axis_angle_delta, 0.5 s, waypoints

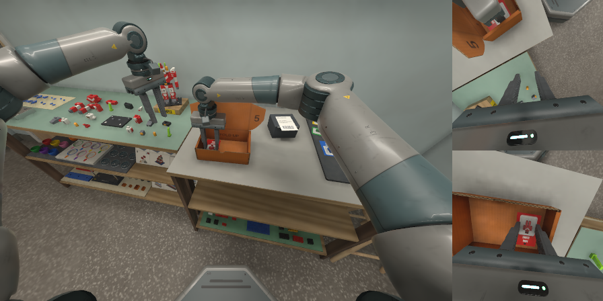R 630 68 27, 0 0 -100, 13 99 0, 41. L 667 275 160, 0 0 -100, -86 50 0, 40. Base. Head 0 45. Camera 138 2 498, 70 0 -71, 0 -100 0

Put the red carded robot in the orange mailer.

right position: 0.0 -0.1 -0.8; rotation: 0.78 -0.58 0.21 0.1; gripper: 4.7
left position: 0.0 0.0 0.0
base: 0.0 0.0 0.0
